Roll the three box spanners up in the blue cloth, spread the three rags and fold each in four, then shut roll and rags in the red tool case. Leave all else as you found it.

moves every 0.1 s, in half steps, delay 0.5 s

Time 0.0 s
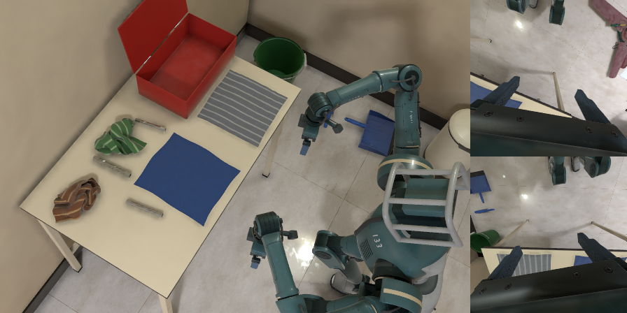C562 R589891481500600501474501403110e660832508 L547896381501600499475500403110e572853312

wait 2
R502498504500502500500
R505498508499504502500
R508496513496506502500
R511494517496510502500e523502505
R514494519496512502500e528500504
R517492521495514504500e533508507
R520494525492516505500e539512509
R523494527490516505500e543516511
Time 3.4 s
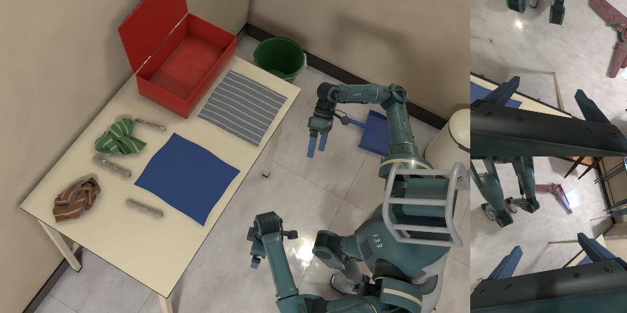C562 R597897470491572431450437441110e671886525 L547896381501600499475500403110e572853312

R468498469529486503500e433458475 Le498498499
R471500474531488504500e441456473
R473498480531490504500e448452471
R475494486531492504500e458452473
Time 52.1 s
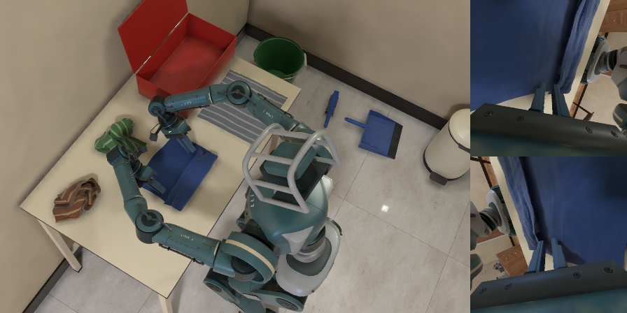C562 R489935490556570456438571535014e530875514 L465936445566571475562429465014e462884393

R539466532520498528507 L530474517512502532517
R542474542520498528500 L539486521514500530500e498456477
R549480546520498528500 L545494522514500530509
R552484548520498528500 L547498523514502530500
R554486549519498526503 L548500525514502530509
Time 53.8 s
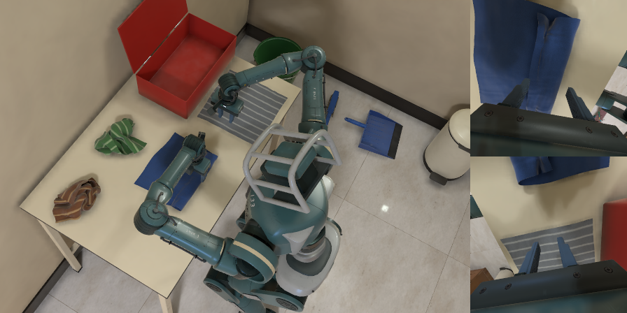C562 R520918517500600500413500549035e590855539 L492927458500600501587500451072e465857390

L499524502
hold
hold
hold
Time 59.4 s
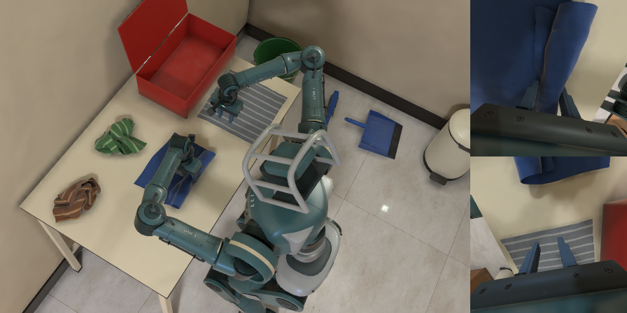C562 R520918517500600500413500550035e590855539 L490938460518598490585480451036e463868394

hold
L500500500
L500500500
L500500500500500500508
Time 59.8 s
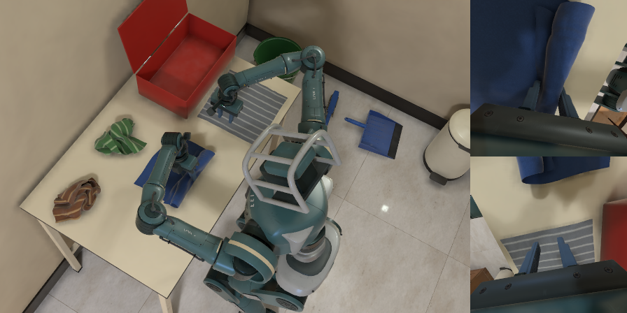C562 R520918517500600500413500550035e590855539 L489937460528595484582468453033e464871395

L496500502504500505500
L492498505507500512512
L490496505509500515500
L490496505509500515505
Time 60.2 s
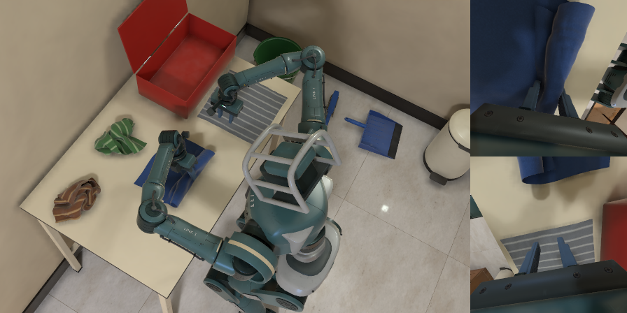C562 R520918517500600500413500550035e590855539 L489936460531593482581464454033e464872397

L492496505509500515500
L492496505509500515505
L492496505509500515500
L493496503509500515503
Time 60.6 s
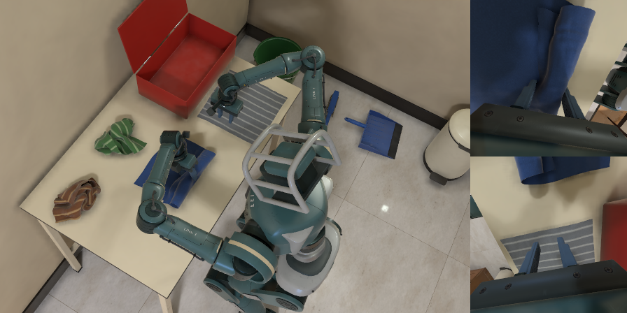C562 R520918517500600500413500549035e590855539 L488936461526595485583470453049e464871396

L493494503509500515500
L492494505508500513500
L492496505506500509500
L493496503503500507500
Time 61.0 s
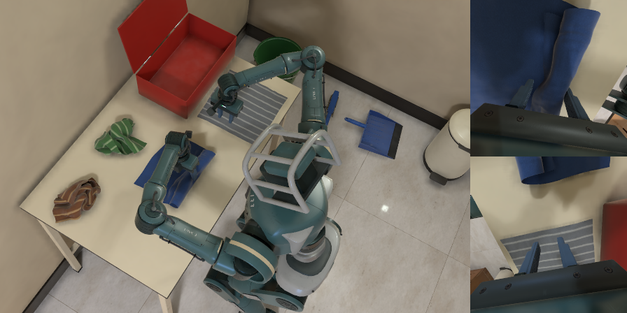C562 R520918517500600500413500550035e590855539 L486935462514599492586484451059e464868395

L496496502
L496496502501500503500
L495496504
L495496504502500501500
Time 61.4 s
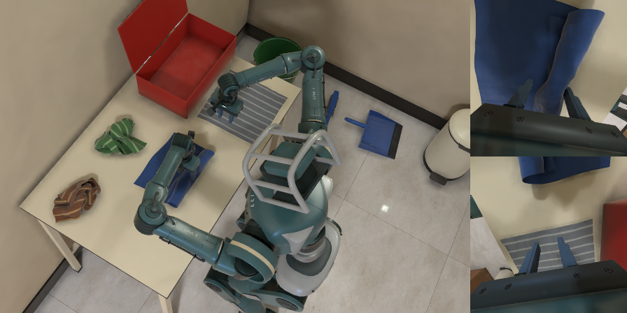C562 R520918517500600500413500550035e590855539 L485934463504600498587496450062e464864393

L495496504
L493496503
L494496501
L496498502
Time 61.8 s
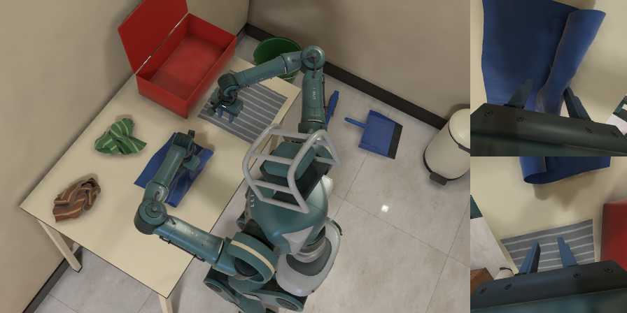C562 R520918517500600500413500550035e590855539 L483933463501600500587499451062e464863393

L495498504
L495498504
L495496504
L496496502
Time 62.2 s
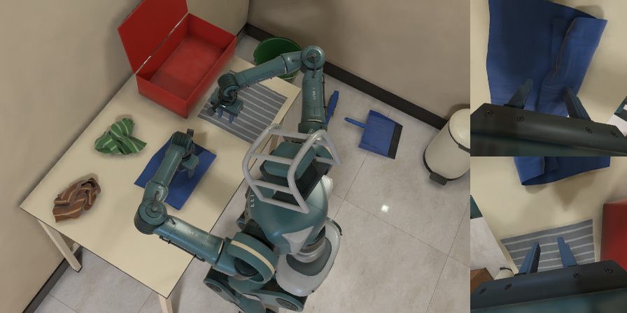C562 R520918517500600500413500550035e590855539 L482932464500600500587500450062e464863393

L497498501
L497500501
hold
hold
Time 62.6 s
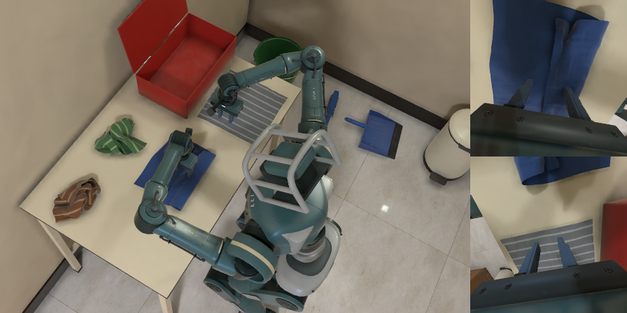C562 R520918517500600500413500550035e590855539 L481932465500600500587500451062e464863393

R503502485500484500500 L499490502499484502503
R504504472500470500500 L496480502499470502504
R505506467500464500500 L496480502500466500500
R503506466500464500497 L496486502497466498500
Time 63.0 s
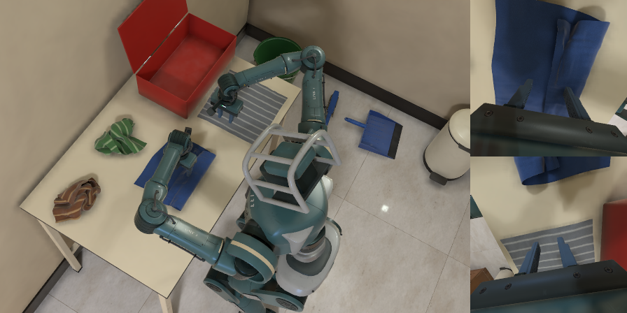C562 R520918517500600500413500550035e590855539 L480931465500600500587500451062e464863393

R503506466500464500500 L496492502494466498500
R505506467498464499500 L496498502494466498503
R505506467498466499500e488492497 L497500501495466497500
R504506464500466500500 L497500501495468497500
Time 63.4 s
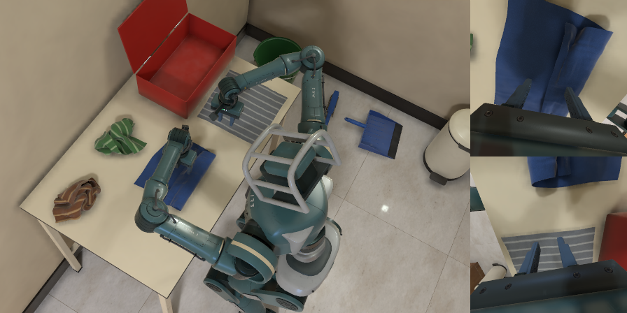C562 R520919513500600500407500536035e590855539 L480929465500600500593500464066e465861394

R505506467500464500500 L497500501494468498500
R505506470500464500500 L497500501494466498503
R505506470500466500497 L497500501494466498500e506494509
R506506473502466501500 L496500499495466497500
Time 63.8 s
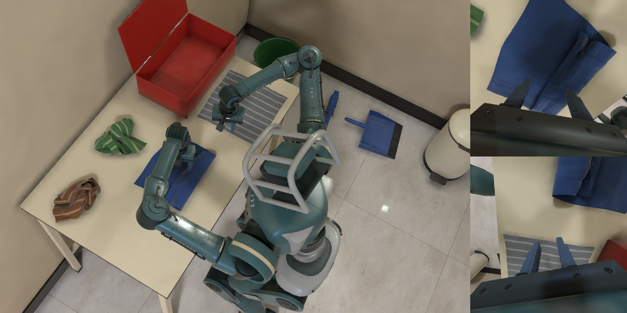C562 R521920505500600500400500509032e587855539 L479927466502600496599498490069e466860395

R507504478506466506500 L496500502495466497500
R508504484509468508500 L496500502492468497503
R509504487511468509500e501488496 L499500502492468497500
R509502487511468509500e502490497 L497502501494466498500
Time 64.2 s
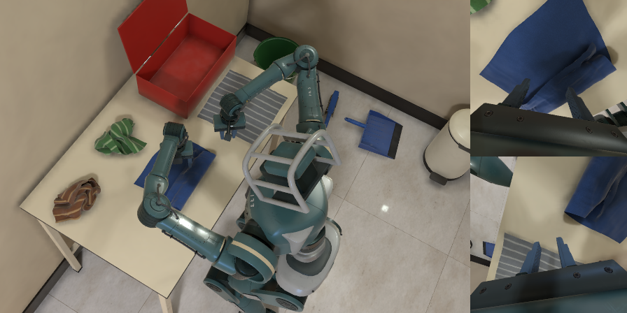C562 R522922498500600501402500482032e584854538 L479927466505600492599496516072e467860397

R510502488512468508500e503496499 L497502501495466497500
R510504488512468508497e503498502 L498500503495466497500
R509504487511468509500e503498499 L498498503494468498500
R508502488511470509496 L499500502494468498504
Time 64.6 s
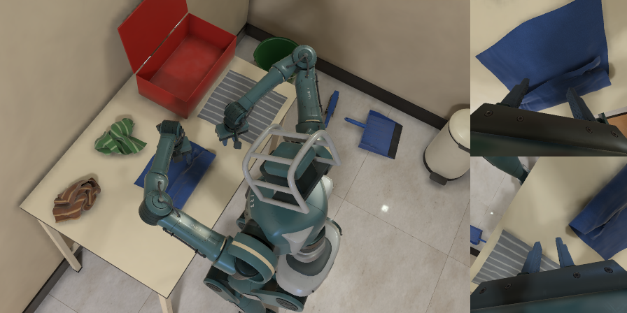C562 R524923493495600506410498457029e582854538 L478927466510599488591496540075e468860399

R504502493507480504500 L499500502495466497500
R499500497502492501500 L497500501495468497500
L497500501497482498500
hold
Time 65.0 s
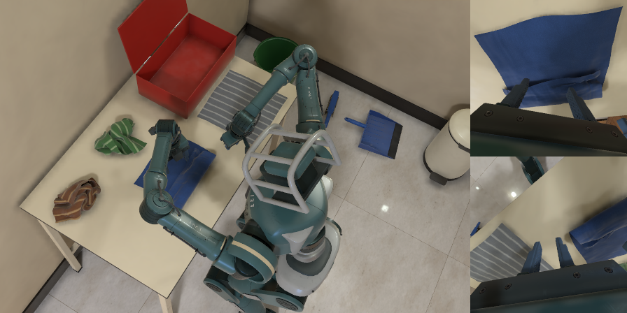C562 R526923490486598512423497436026e582852537 L477927467515598487578497563075e468860400

L500500500499500502500
hold
L500500500500500500500
hold
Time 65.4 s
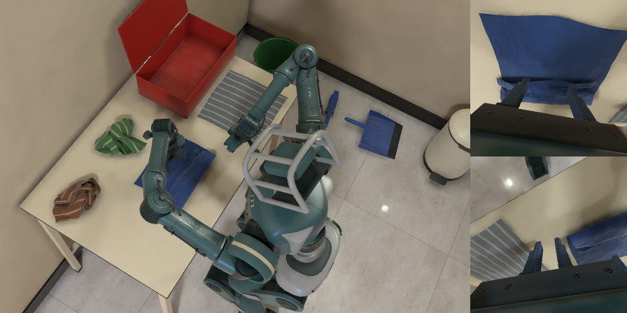C562 R526924489481597514432497427025e583852537 L477927467520597487560498580075e468861400

hold
R475502486508490510497 L510510495498486499497
R450502474515480517500 L521522490497476498500
R441502469517478518500 L517526489498482496500
R440502471517480521497 L510522495499492497500
R440502468516480523500e426482463 L506520499
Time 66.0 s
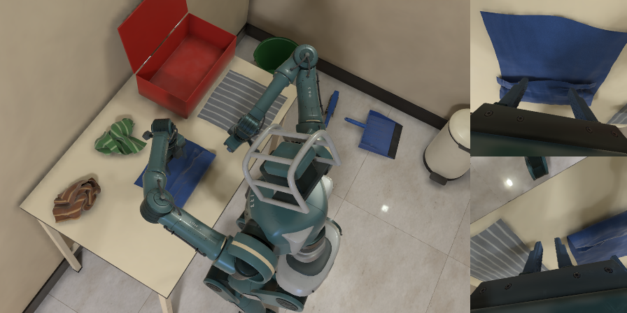C562 R526924489481597514432497427025e583852537 L477927467520597487560499580079e468861401

R439502462516482523497 L501518498
R439504455517490525500 L500514500
R436504448516496527496 L500512500
R435502443515498529500 L500512500
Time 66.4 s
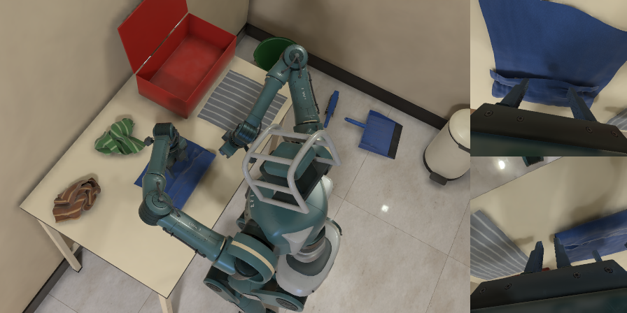C562 R518924485470593520441498420022e572849534 L480931465522597487550500587076e467862399

R435504446515500529500 L500512500
R437514461512500525500 L500512500
R445522478508500517500 L500510500
R468516491503500509500 L502506501
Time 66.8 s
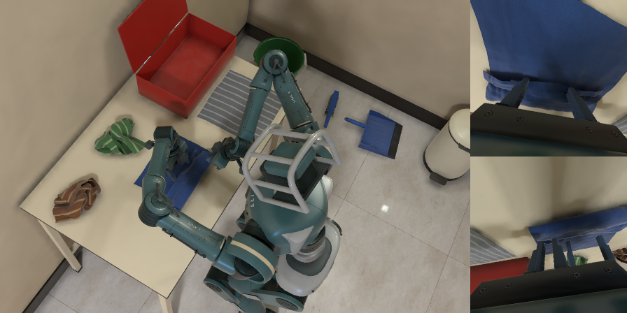C562 R504925477451583528451500413016e553846524 L481935465523597488549499587076e467864399

R489506498501498503503
hold
R502500501500500500496 L500500500
hold
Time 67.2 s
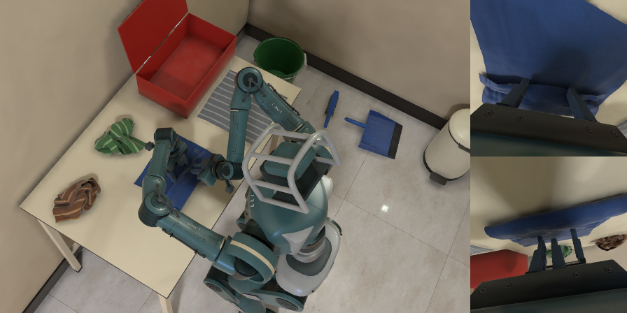C562 R489926466436567537451501413012e534850508 L481938465523597488549499587076e467865400

R500500500
hold
hold
hold
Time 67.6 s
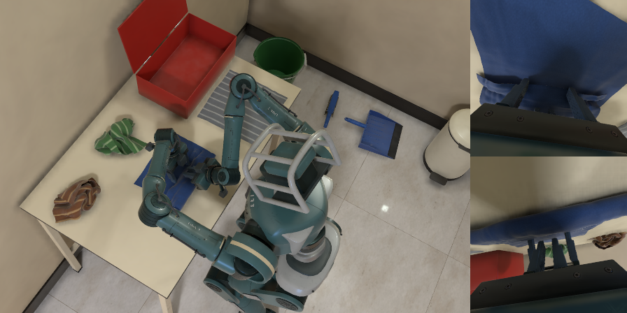C562 R485928465433564538451500413015e531852505 L481938465523597488549499587076e467865400

R500502500
R500506500
R500506500
R500506500
R500506500
R500506500
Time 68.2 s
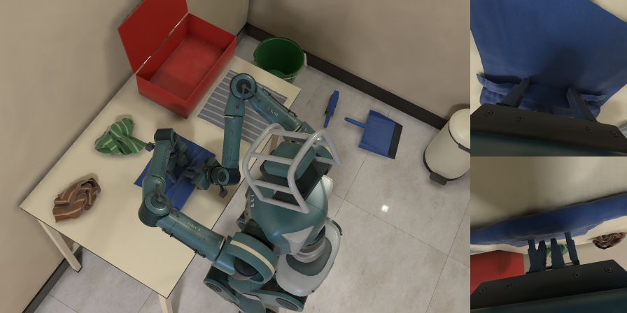C562 R485928465433564538451500413010e531852505 L481938465523597488549499587076e467865400

R500504500
R500504500
R500506500
R500506500
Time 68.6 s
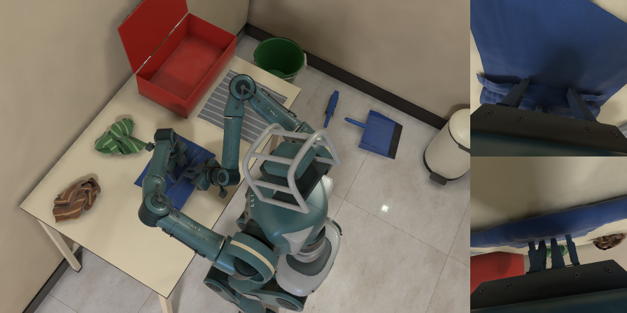C562 R485930465433564538451500413010e530853505 L481938465523597488549499587076e467865400

R500506500
R500506500
R500506500
R500506500
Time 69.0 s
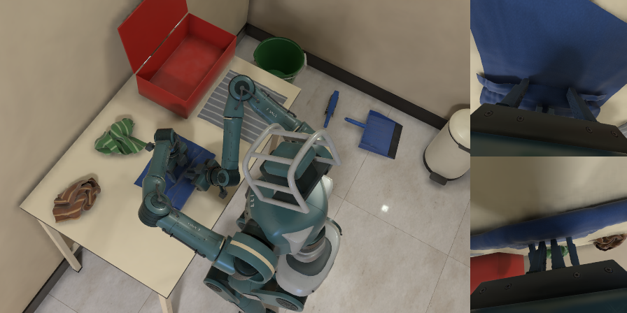C562 R485931465433564538451500413010e530853505 L481938465523597488549499587076e467865400

R500506500
R500506500
R500506500
R500506500
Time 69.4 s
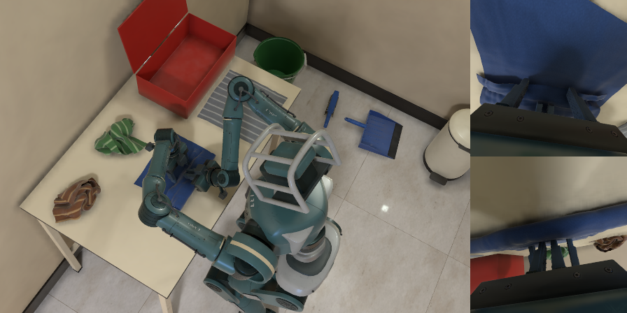C562 R485932465433564538451500413010e529854505 L481938465523597488549499587076e467865400

R500506500
hold
hold
R496502502 L497500501
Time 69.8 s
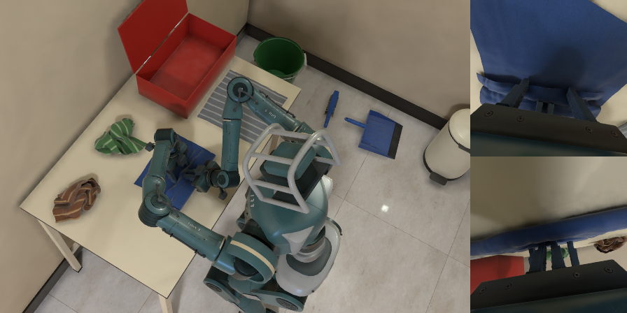C562 R485934465433564538451500413010e529855504 L481938465523597488549499587076e467865400

R495500504 L496500502
R495498504 L496500502
R493498503 L496500502
R493498503 L496500502
R493498503 L496500502
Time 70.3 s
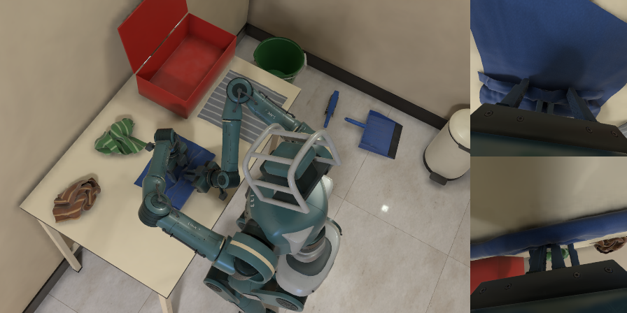C562 R485934465433564538451500413010e528856504 L481938465523597488549499587076e467865400

R495496504e502492497
R495496504 L497500501
R494498501 L496500502
R493498503
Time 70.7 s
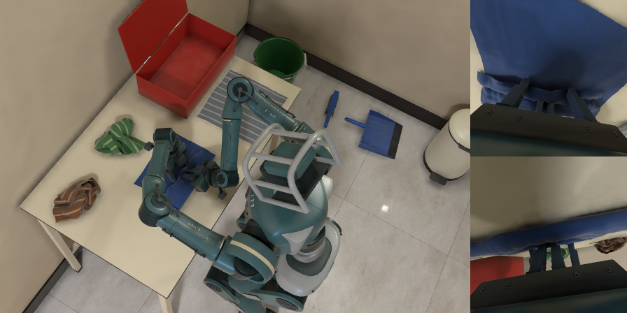C562 R484934465433564538451500413010e529856505 L480938466523597488549499587076e467866400

L499500502
R496498502 L497500501
R495498504 L496500502
R493498503 L496500502
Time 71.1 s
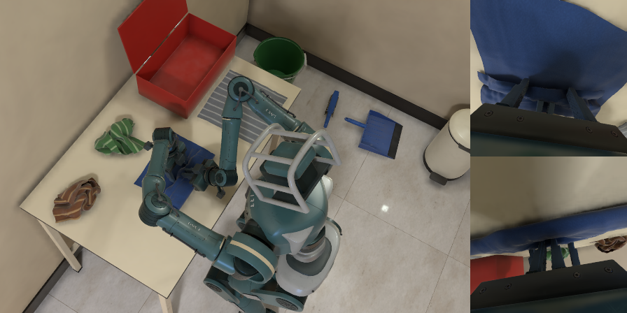C562 R483933466433564538451500413010e529854505 L479938466523597488549499587076e467866400

R493498503
R493498503 L497500501
R495498504 L496500502
R495500504
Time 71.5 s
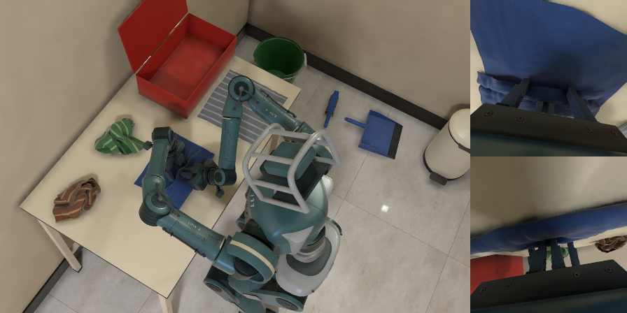C562 R482933466433564538451500413010e529854505 L478938466523597488549499587076e467866401

R493500503 L497500501
R494500501 L496500502
hold
hold
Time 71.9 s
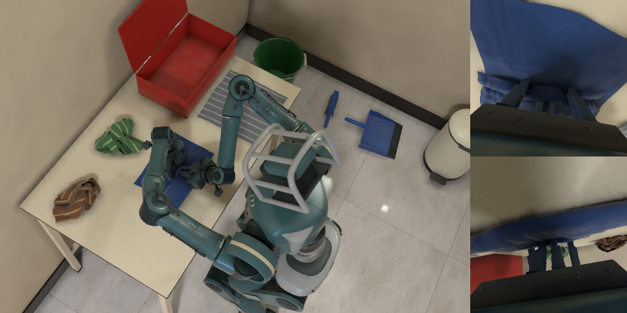C562 R481932467433564538451500413010e530854505 L478938467523597488549499587076e467866401

hold
R514480507497502498504
R527460513492506497506
R533464519486514496500
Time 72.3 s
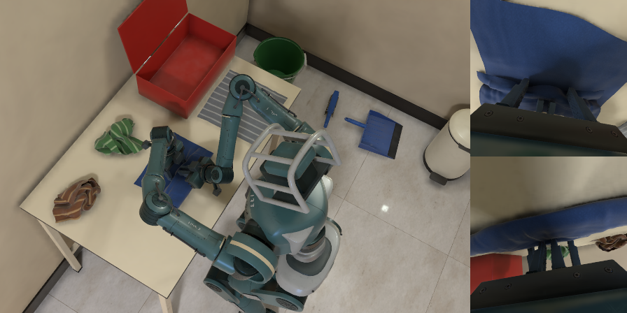C562 R479932468433564538451500413010e530854506 L477938467523597488549499587076e467866401

R536478526479522491500
R536488529475524491500
R536492529475524491504
R536492529475524491500
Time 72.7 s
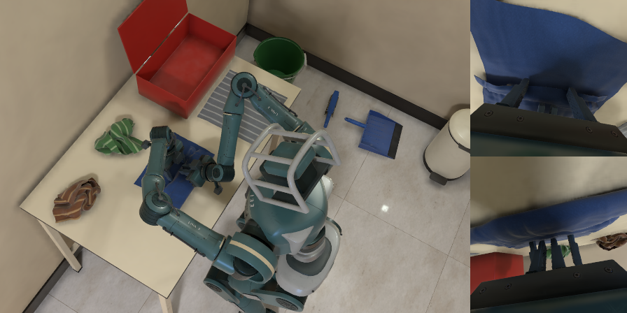C562 R482929469434565537450499414015e532852507 L477938467523597488549499587076e467866401

R536494529475524491500
R536494529475524491500
R535494530475522491504
R532494528477522492500
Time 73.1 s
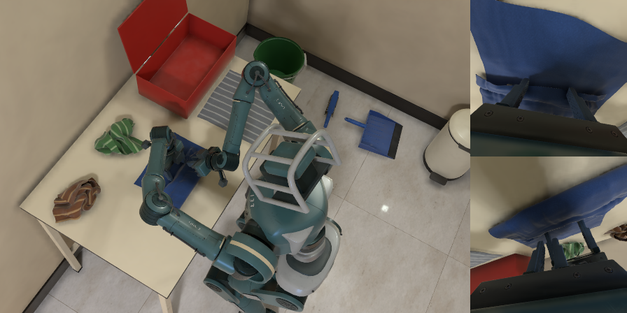C562 R490924474444575535437488423020e541849516 L477938467523597488549499587076e467866401

R529494526477524492500
R521496526478526490500
R514498526482528491503
R508500524484530492500e522500507
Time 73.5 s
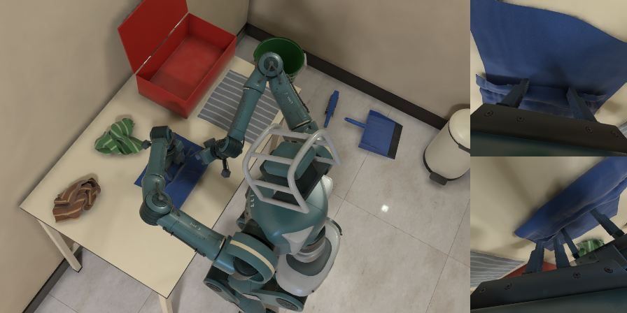C562 R498923480455585528423479439024e552850526 L477938467523597488549499587076e467866401

R504498524484532492500e517498504
R501498524485532490500e513506506
R499500523485530490503
R500500522486530493500
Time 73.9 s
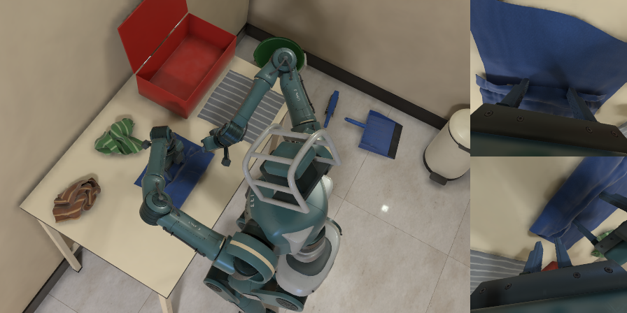C562 R504922486465592520412475459027e565853533 L477938467523597488549499587076e467866401

R500500522486530493500
R500500522484530492500
R499500521484530492503
R499498521486530493500
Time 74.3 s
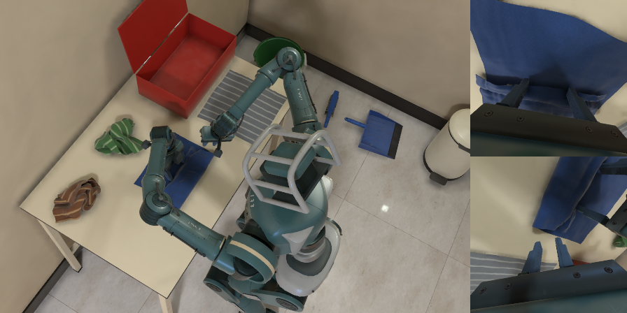C562 R505922492476596515404478484030e569854535 L477938467523597488549499587076e467867401

R499498521486530493500
R500500522484530492500
R500500522484530492503
R499498521486530493500
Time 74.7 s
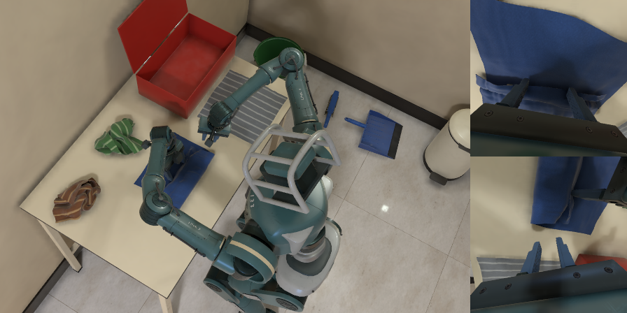C562 R505922496484598508402484510033e571857536 L477938467523597488549499587076e467867401

R497498519487528491500e506498502
R500498512492518495500e504496501
hold
R500500500
